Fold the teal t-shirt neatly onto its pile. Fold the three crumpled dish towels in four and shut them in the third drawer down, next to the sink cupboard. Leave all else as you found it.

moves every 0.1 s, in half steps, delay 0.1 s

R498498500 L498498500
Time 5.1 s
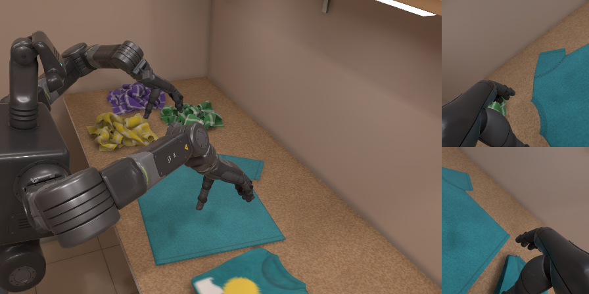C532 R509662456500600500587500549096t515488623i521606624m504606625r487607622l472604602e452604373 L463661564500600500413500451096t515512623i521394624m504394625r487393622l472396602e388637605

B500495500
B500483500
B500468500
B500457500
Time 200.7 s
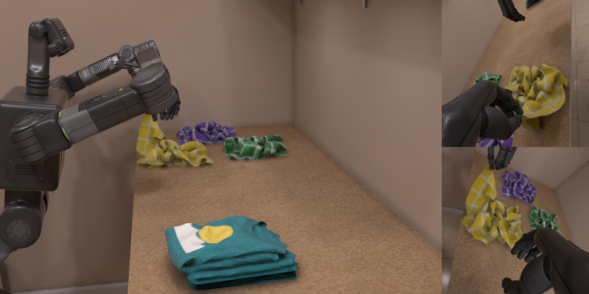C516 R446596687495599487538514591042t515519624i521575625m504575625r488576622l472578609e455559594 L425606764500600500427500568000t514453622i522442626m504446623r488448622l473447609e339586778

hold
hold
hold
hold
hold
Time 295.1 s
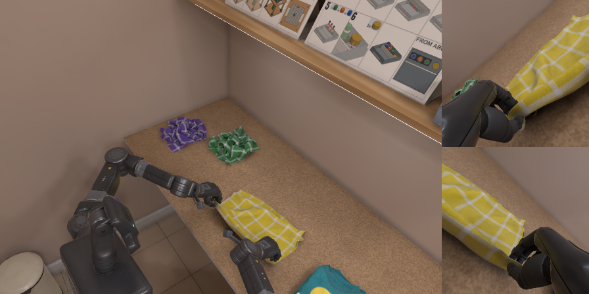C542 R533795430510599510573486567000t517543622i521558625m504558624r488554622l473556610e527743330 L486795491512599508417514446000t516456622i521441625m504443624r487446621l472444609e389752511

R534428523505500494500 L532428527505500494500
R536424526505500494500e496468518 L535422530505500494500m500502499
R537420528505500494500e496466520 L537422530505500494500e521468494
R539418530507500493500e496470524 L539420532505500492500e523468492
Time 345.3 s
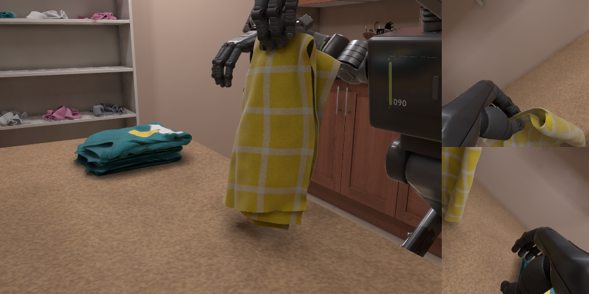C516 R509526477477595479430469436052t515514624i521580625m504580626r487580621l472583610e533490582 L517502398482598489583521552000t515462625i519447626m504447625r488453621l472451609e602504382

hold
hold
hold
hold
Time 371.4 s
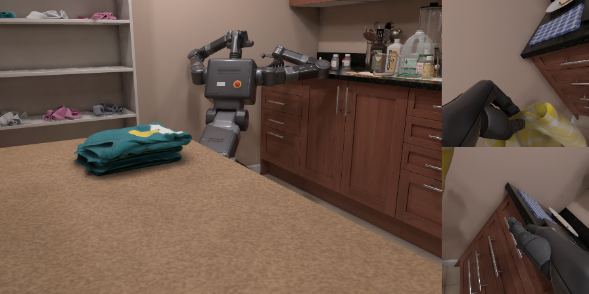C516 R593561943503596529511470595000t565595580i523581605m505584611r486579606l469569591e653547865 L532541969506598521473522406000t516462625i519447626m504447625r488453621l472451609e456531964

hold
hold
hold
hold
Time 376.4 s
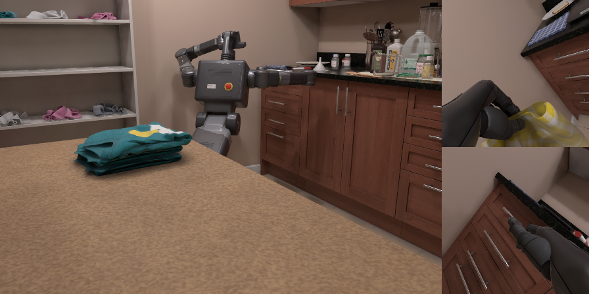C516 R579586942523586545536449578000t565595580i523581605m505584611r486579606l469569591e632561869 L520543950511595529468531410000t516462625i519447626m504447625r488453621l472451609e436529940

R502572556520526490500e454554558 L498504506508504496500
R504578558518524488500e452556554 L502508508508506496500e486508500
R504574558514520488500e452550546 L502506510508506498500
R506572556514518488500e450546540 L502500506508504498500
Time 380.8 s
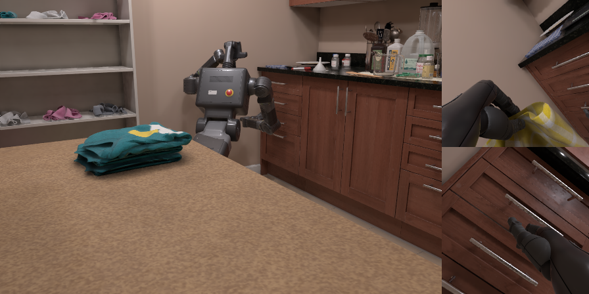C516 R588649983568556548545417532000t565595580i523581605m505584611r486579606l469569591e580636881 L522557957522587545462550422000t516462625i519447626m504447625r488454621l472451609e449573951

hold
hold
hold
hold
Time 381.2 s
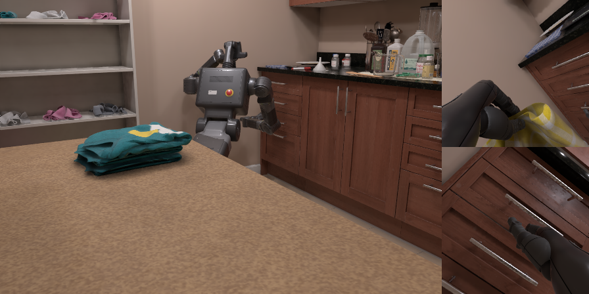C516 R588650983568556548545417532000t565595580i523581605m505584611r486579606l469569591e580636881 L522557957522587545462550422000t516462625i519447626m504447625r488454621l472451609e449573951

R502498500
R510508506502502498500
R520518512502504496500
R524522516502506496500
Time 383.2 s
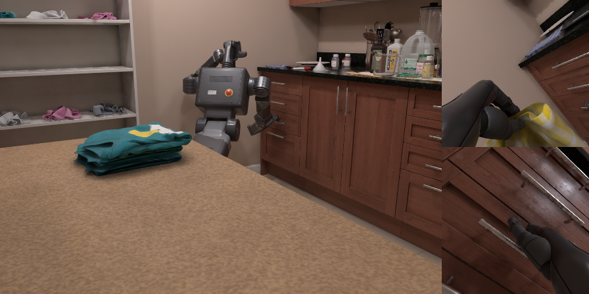C516 R603661993577544545537410524000t565595580i523583605m505584611r486581606l467576589e568625897 L522557956522587545462550422000t516462625i519447626m504447625r488454621l472451609e449573951

Rt498501500m500494496
Rt496502499m500494497r501492495l502490498
Rm500494497
R504538494t495502499i500494498m500494497l502490500
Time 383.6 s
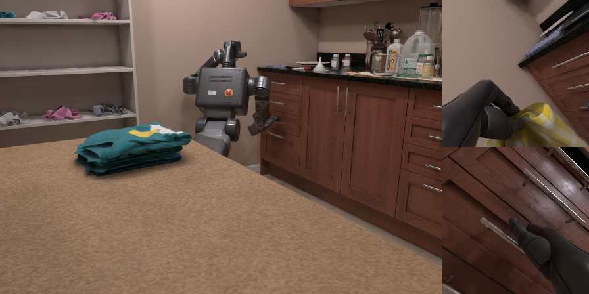C516 R604661994578545545537411525000t562597579i523581601m505578607r487579603l466575586e567624898 L522557957522587545462550422000t516462625i519447626m504447625r488454621l472451609e449574951

Rt495502499l502490500
R502504502500500500500t495502499 L504502504
L504502504
Rt498501500l501495500
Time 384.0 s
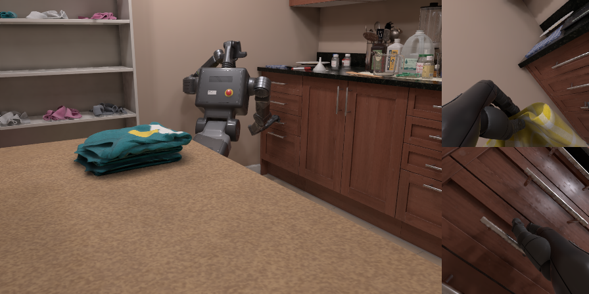C516 R605661994578546543537411527000t557599578i523580600m504575605r487577602l467570584e568624898 L522558957522587545462550422000t516462625i519447626m504447625r488454621l472451609e449574951

Rl501497500
hold
Rt499500500l501498500
Ri500498499
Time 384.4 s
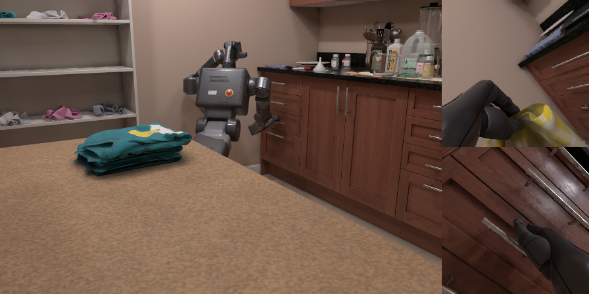C516 R605661995578545544537411526000t555600578i523578600m504573605r487575601l468566582e568624898 L522557957522587545462550422000t516462625i519447626m504447625r488454621l472451609e449574951

Rl500498500
Ri500499499r500499499
Rt502499500
Rt503499500l500498500
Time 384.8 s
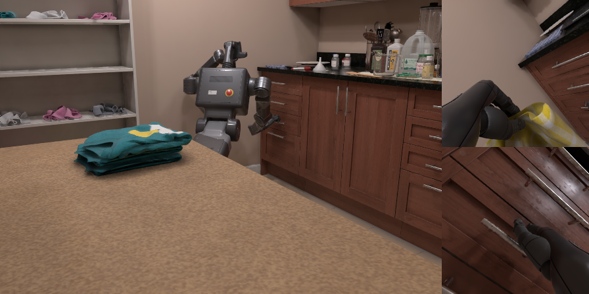C516 R605661995578545544537411525000t554600578i523578600m504573604r487575601l468566581e568624898 L522557957522587545462550422000t516462625i519447626m504447625r488454621l472451609e449573951

Rt504499501i500499500
Rt504499501r500499500
Rt503499501
Rt503499500
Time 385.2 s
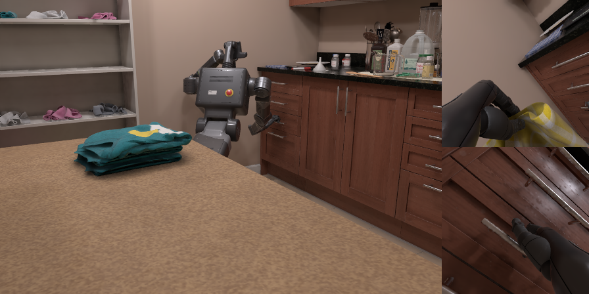C516 R605661995578545544537411525000t558599579i523578600m504573604r487575601l468565581e568624898 L522557957522587545462550422000t516462625i519447626m504447625r488454621l472451609e449573951

Rt502499500
Rt502499500
R498508494
R498512492t502499500
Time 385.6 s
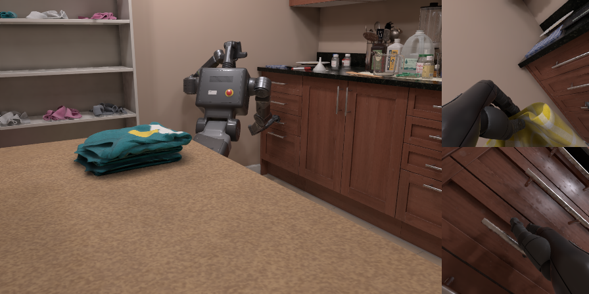C516 R605661995578545544537411525000t561597579i523578600m504573605r487575602l468565581e568624898 L522557957522587545462550422000t516462625i519447626m504447625r488454621l472451609e449573951

R496512492l500499500
R492512490m500499500
R490508488
R488508488e502502496
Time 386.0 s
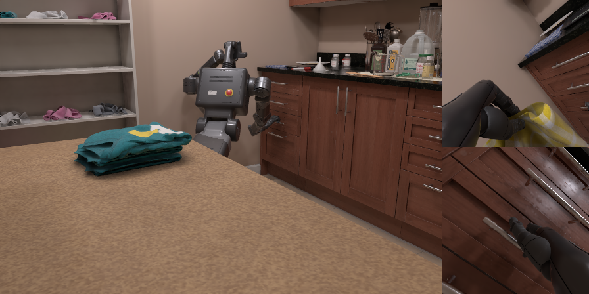C516 R605662995578545544537411525000t563597579i523580601m504574605r487576602l468564580e567624898 L522558957522587545462550422000t516462625i519447626m504447625r488454621l472451609e449574951

R486506486e500500498
R482506486e498502496
R476506482e496508494
R468504478i500496499m500497498l501498499e498512488
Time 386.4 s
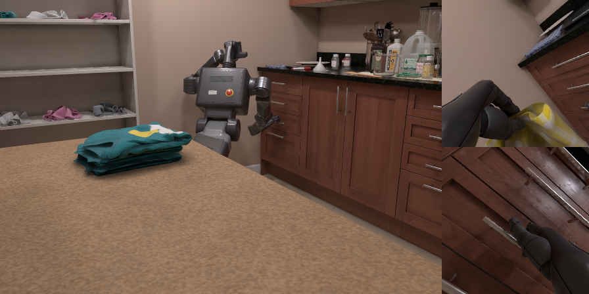C516 R604662995577546545538411526000t563596579i523583602m504575606r487578603l468564581e570624898 L523557957522587545462550422000t516462625i519447626m504447625r488454621l472451609e449573951

R458504474t499500500i500495498e496514486
R450504470t498501500m500496498e492514488
R444502466t496502500r500493496l500498499
R498492496500500500500t496502500m500494496
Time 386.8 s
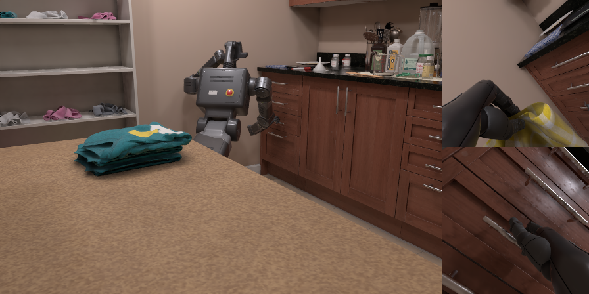C516 R603662993576548544539412527000t562597579i524588604m505579610r487584606l469562580e573625896 L523558958522587544462550422000t516462625i519447626m504447625r488454621l472451609e450573951

R502494500502500498500t496502499i499487496m500492493r500488494l500499500
hold
hold
Rt499500500l500500499
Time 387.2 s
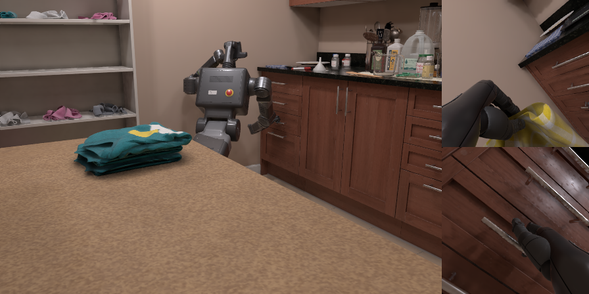C516 R604661994575549544540413528000t557599578i523582602m505575607r487578603l469561579e574625896 L522557957522587545462550422000t516462625i519447626m504447625r488454621l472451609e449573951

hold
Rt501499500r500496498
Rt502499501i500495498
R486500490t503499501
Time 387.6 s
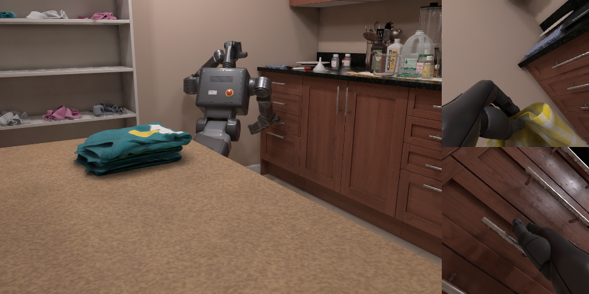C516 R604661994576548544540412527000t557599578i523582602m505575607r487578603l469560578e574625897 L522557957522587545462550422000t516462625i519447626m504447625r488454621l472451609e449573951

Rt503499501
hold
Rt502499500
Rt502499500
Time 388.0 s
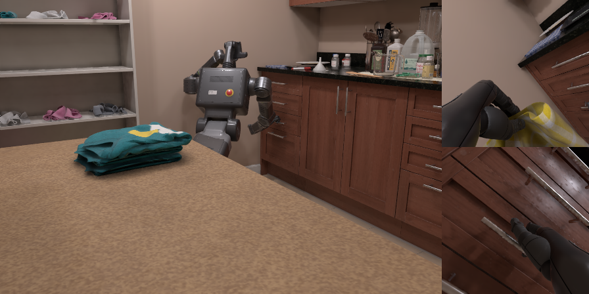C516 R604661994576548544540412527000t560598579i524581601m505575607r487578603l469560578e574625896 L523558957522587545462550422000t516462625i519447626m504447625r488454621l472451609e449573951

hold
hold
Rt501499500
hold
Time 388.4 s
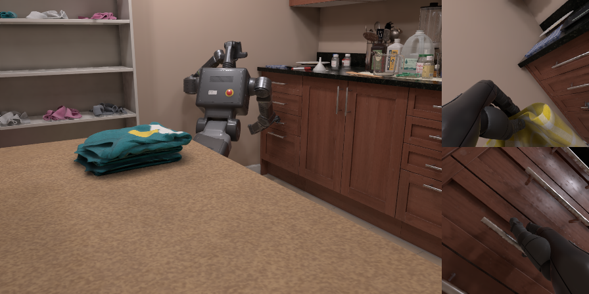C516 R604661994576548544540412527000t562597579i524581601m505575607r487578603l469560578e574625897 L523558957522587545462550422000t516462625i519447626m504447625r488454621l472451609e449573951

hold
Rt501500500
hold
hold
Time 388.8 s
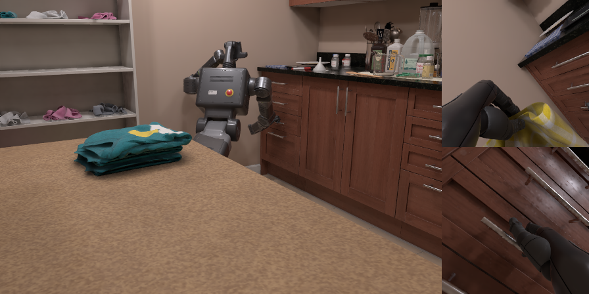C516 R604661994576548544540412527000t563596579i524581601m505575607r487578603l469560578e574625897 L523558957522587545462550422000t516462625i519447626m504447625r488454621l472451609e449573951

hold
R486498490
R488494490i499496499m500500499r500497499l500500502
R488492492i499497501m500504502r500498501l500503506
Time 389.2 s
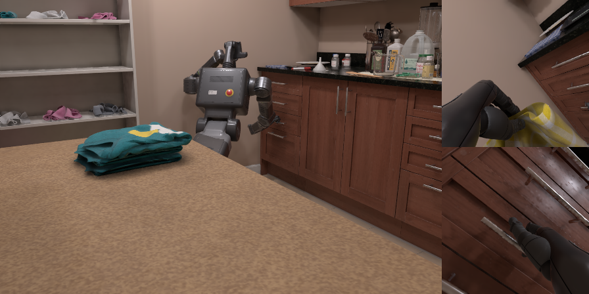C516 R604661994576548544540412527000t563596579i524581601m505574607r487578603l469560578e574625896 L523558957522587545462550422000t516462625i519447626m504447625r488454621l472451609e449573951

R488490492t501499500i499499503m500508503r500500502l499507511
R490482492i500499503m500508503r500501502l499506508
R494476492m500506503
R498474494m500503501r500500501l500502502
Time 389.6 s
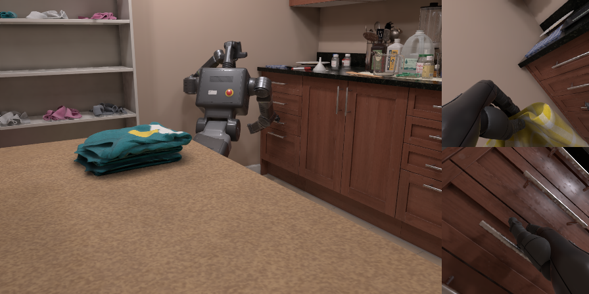C516 R603659994576548544539412527000t564596579i523581604m505582610r487578605l468566589e576625896 L522557957522587545462550422000t516462625i519447626m504447625r488454621l472451609e449573951

R496474494m500501500
R478476486
R458478476
R448480472
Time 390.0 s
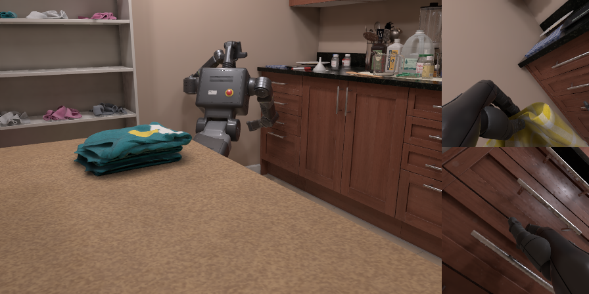C516 R600654992576547544539412527000t564595579i523580605m505585611r487578606l468568591e579626893 L522557957522587545462550422000t516462625i519447626m504447625r488454621l472451609e449573951

R450478468
R460464456498494504500
R472450442496486508500
R482442434496484508500
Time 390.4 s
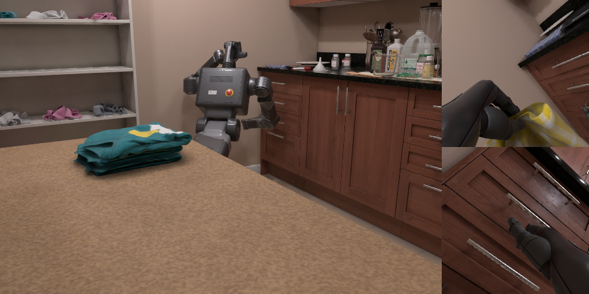C516 R591650986576548545539412527000t564595579i523580605m505585611r487578606l468568591e582630888 L522558957522587545462550422000t516462625i519447626m504447625r488454621l472451609e449573951

R482440436496484508500
R482438442496484508500e552498464
R484436446496484508500e548492470
R486436448496484508500e540490474
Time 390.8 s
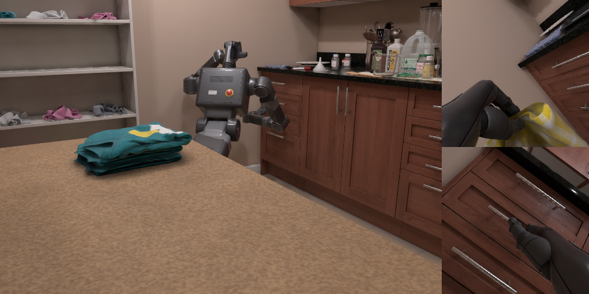C516 R585636972565555552541416536000t564595579i523580605m505585611r487578606l468568591e596632877 L522558957522587545462550422000t516462625i519447626m504447625r488454621l472451609e449574951

R486432450494484508500e536488480
R484428452492484508500e534484486
R486426456492482506500e530482492
R486424460492482506500e528480498
